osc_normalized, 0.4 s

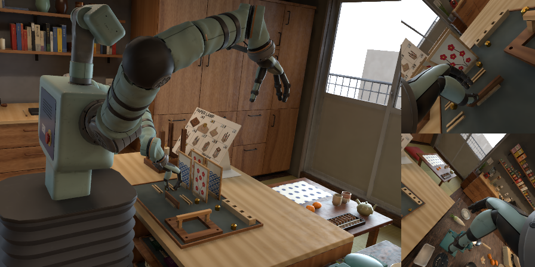R 380 -409 525, 0 0 -100, 100 0 0, 81, tips 13 -10 103, 18 89 104, 3 89 105. L 388 67 72, 0 0 -100, -100 0 0, 21, tips 13 -22 104, 18 -56 105, 4 -56 105. Base. Camera -251 -1069 664, 53 80 -27, 84 -53 8

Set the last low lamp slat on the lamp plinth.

[0.000, 0.000, 0.000, 0.000, 0.000, 0.000, -1.00, 0.000, 0.000, 0.000, 0.000, 0.000, 0.000, 0.000, 0.000, 0.000, -0.005, -0.005, -0.082, 0.000, 0.000, 0.000, 0.47, 0.000, 0.000, 0.000, 0.000, 0.000, 0.000, 0.000, 0.000, 0.000, 0.000, 0.000, 0.000]
